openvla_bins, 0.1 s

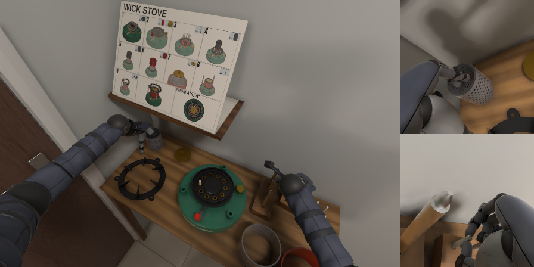R 369 226 765, 8 65 76, 82 -48 32, 0, tips 18 35 105, 19 56 107, 6 43 73, -10 40 64, -21 39 58. L -237 35 852, 0 69 72, -22 70 -68, 94, tips 15 8 124, 24 -102 126, 6 -102 126, -10 -40 66, -22 -39 60. Base. Camera 770, 0 -69 -72

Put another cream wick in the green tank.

128 120 120 128 128 128 0 128 128 128 128 128 128 128 128 127 128 129 127 128 128 128 128 128 128 128 128 128 250 128 128 128 128 128 128 128 128 128 128 128 128 128 128 128 128 128 128
